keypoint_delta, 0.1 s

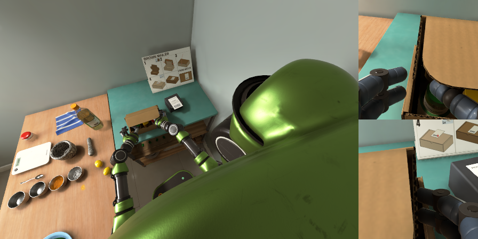R -149 737 486, -29 37 88, 95 0 31, 0, tips 0 -11 144, 12 5 146, -12 5 144. L -331 727 358, -39 41 83, 91 1 42, 24, tips 0 21 146, 12 -20 146, -12 -20 147. Base. Camera 1655, 0 86 50, 100 0 0

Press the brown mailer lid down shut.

R499502501499502499499501499t500506497i500485493m500497498 L501454468527529492515527496t500500500i500499500m500500500 B500500500
